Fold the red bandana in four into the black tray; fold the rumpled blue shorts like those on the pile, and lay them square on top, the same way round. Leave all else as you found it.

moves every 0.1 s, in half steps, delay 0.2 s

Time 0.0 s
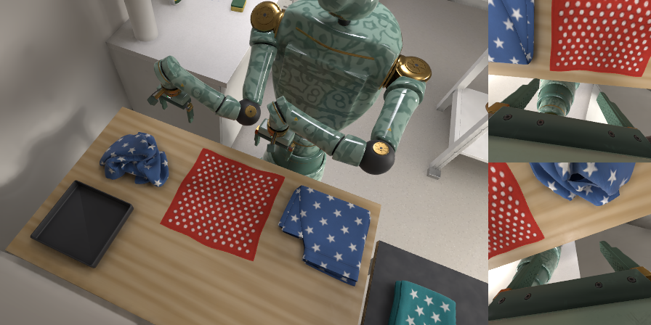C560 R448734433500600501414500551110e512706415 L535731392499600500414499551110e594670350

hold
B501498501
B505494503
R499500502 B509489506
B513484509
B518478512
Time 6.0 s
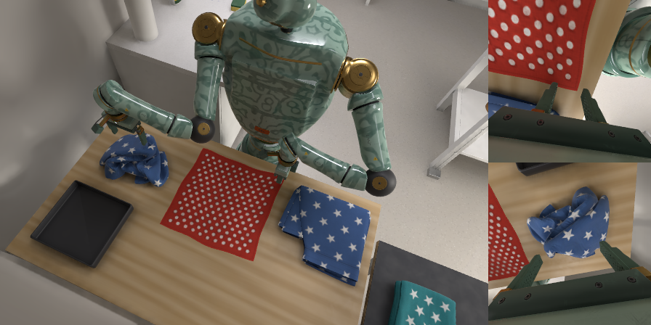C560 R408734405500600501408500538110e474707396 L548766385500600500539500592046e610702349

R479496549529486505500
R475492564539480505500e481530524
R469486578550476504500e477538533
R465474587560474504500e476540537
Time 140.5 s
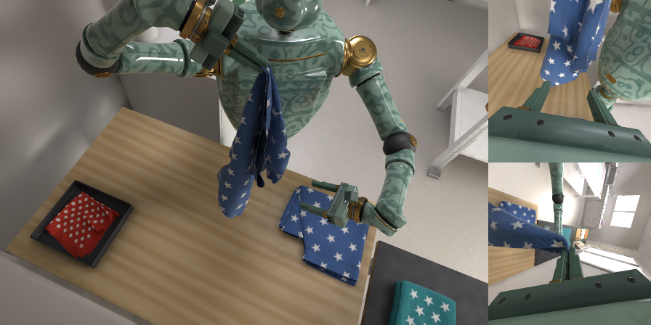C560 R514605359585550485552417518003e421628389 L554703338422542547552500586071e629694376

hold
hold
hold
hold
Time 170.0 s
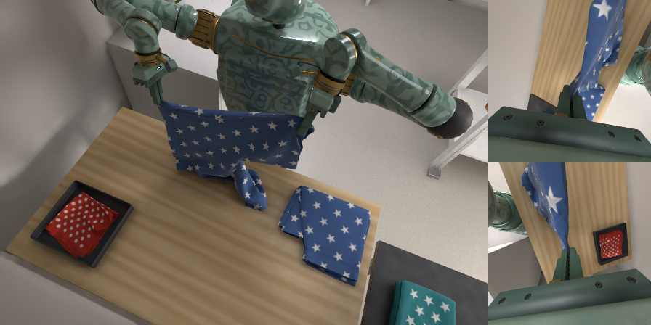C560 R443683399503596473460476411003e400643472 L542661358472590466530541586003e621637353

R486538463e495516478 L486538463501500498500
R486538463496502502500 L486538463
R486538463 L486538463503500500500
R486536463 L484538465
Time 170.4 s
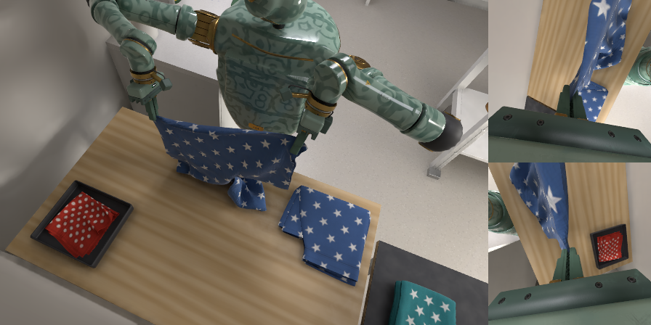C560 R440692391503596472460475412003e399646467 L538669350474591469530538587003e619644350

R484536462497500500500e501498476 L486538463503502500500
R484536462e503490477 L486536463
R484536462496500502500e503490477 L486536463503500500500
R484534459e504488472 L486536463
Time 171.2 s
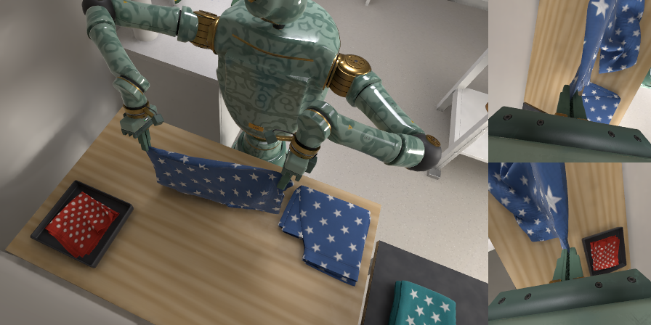C560 R433709374502595470460473412003e401643454 L531686333475593473531534589003e614659345

R484534459e512490459 L484534462
R484532459e513490457 L483534461502500501500
R482532458e513494457 L485534460502500501500
R484532459496500502500e512504459 L484534462503500500500
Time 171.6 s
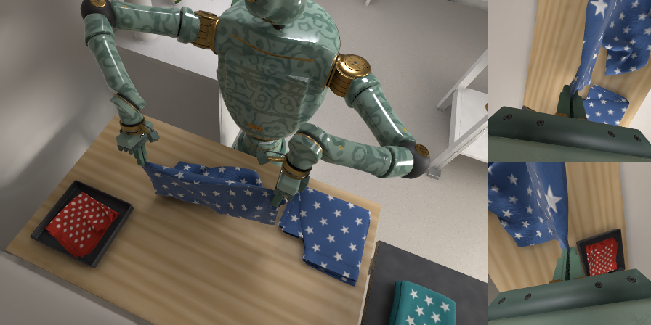C560 R429718365501595468460471413003e403641445 L528695324476594474532533589003e610665343

R484528462 L484530465
R485524468 L488524470
R491516475 L492516478500500500500
R495510483 L494512485
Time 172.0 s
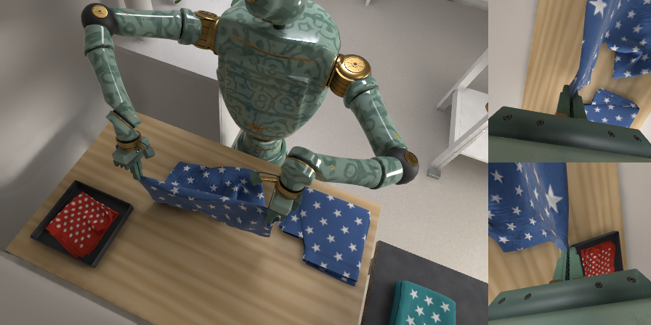C560 R425725356501594467460470413003e405643438 L524703315476594476532531590003e606670342

hold
R498500499
hold
L502498501
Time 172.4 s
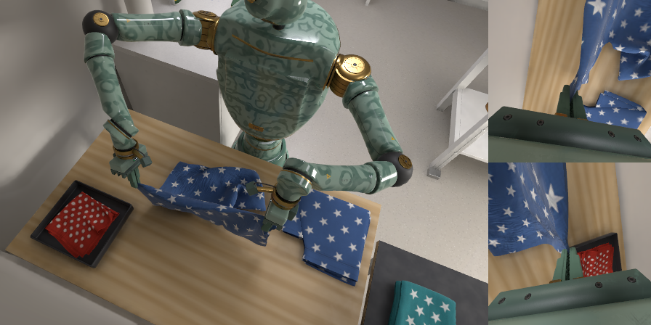C560 R424727353500594467460470414003e406644435 L523704313476594476532531590003e604671342

hold
hold
hold
hold
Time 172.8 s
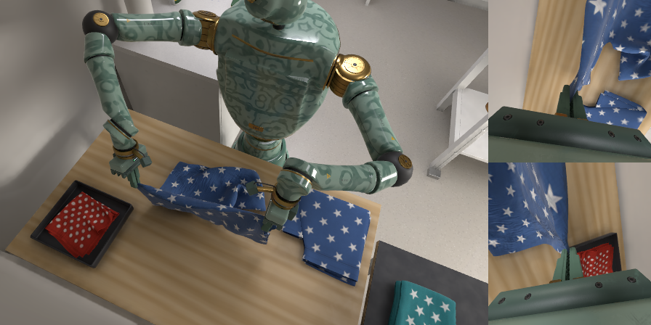C560 R424727353500594467460470414003e406644435 L523704312476594476532531590003e604671342

hold
hold
hold
hold
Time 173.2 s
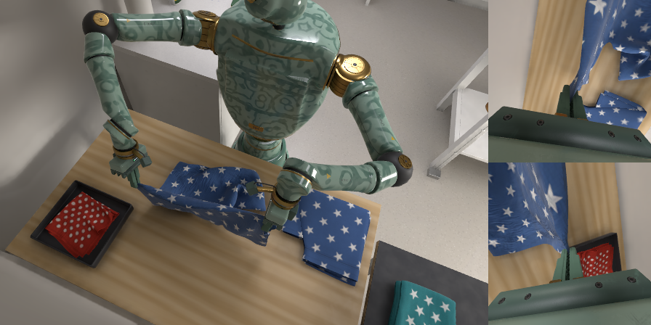C560 R424727353500594467460470414003e406644435 L523704313476594476532531590003e604671342

hold
hold
hold
hold
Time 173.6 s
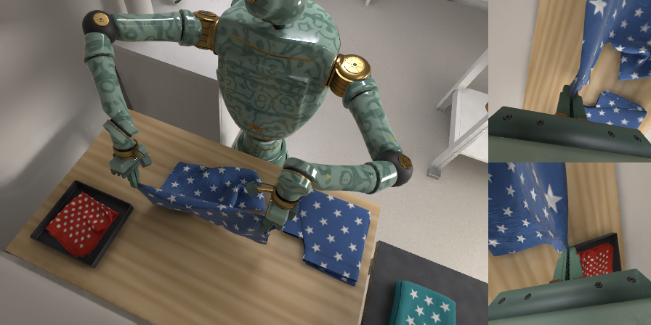C560 R424727353500594467460470414003e406644435 L523704313476594476532531590003e604671342

hold
hold
R510502513 L509502512503502500500
R520508526501500498500 L517506524
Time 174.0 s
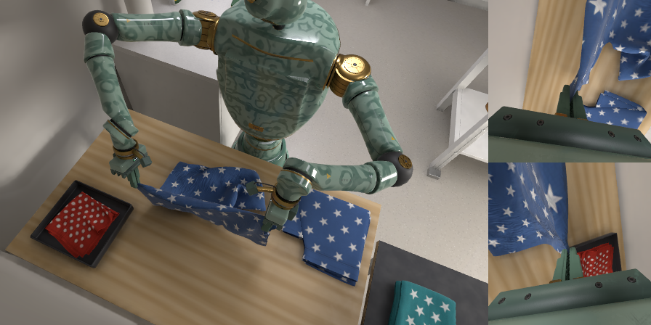C560 R424727353500594467460470414003e406644435 L523704313476594476532531590003e604671342

R527516537502500494500 L526514538504500498500
R532522543503500492500e496492515 L530522546504500498500
R531526545502498494500e497492513 L530528549504500498500
R531528542502498494500 L528532548506502499500
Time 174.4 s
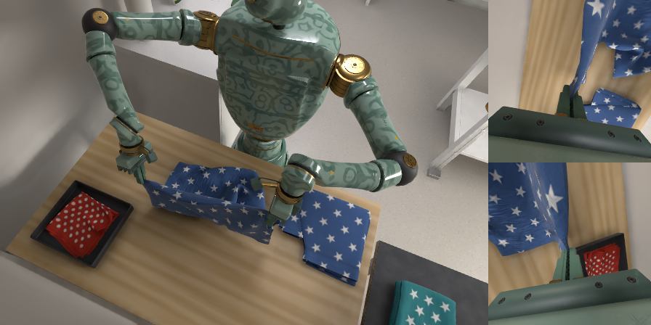C560 R429731361503595468459472413003e405644438 L528708320477595478533529590003e610672344

R527532539502500494500 L526536548506502499500
R524532534501500493500e496508505 L522538546504500498500
R521532532e499500502 L521540545
R519532530501500496500e500506497 L519542543504500498500
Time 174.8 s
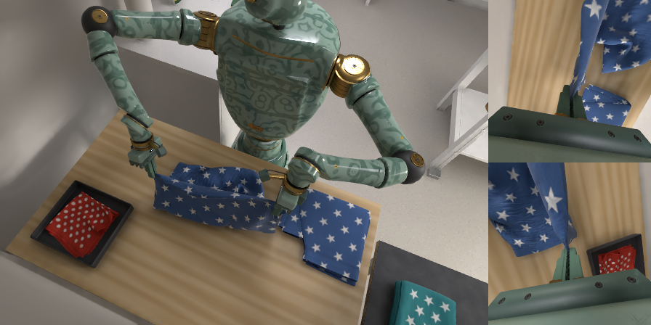C560 R435737369508595469458474413003e404645440 L533715330477595481533526591003e617675347

R519532528501500496500e496512502 L521544542e520528516
R516530528499498494500e498512499 L521544542
R516530528502498494500e501502496 L519542543503502500500
R517528526502498494500e502508491 L519542543
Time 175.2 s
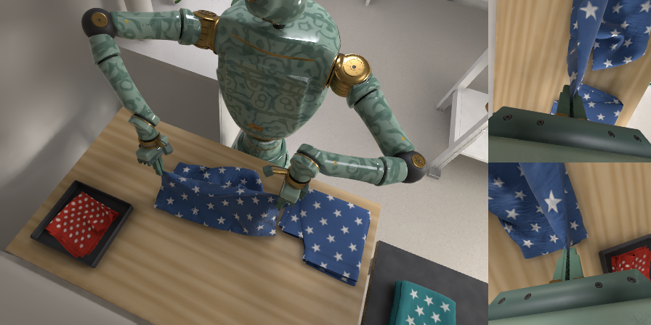C560 R440745376512594469458476413003e404646440 L538726340478596482534524591003e622681350

R517526524505498494500e498512496 L519544543503500500500
R514524524505500494500 L519542543501500498500
R514526524504500495500 L518544545502500497500
R514524521502498494500e499512494 L518542542
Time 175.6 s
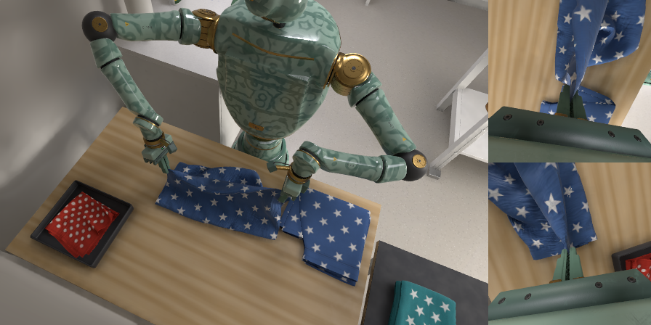C560 R443751380516595471458480412003e403649439 L542735348478596484534523591003e626685354

R512522520503498492500e507502485 L518544542503500500500
R514522521505498494500e503504487 L518544542
R514524521504498495500e499514494 L518544542503502500500e507514511
R511524521504498495500 L518542542e514520518
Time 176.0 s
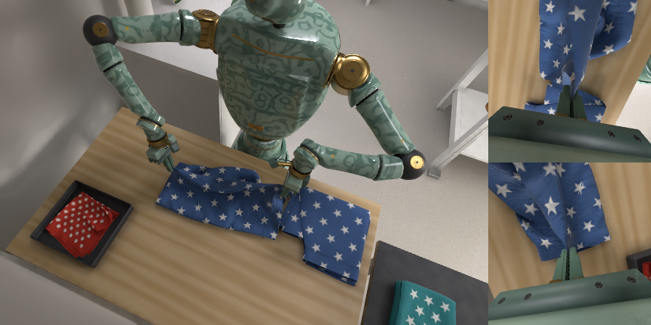C560 R446756385520594474458485411003e404650438 L545745357479597485534522591003e629690357

R509524520 L518544542
R511522519501500496500e502508491 L518544542
R512524520501500496500e509500479 L518544542
R509524517e515494468 L516544541
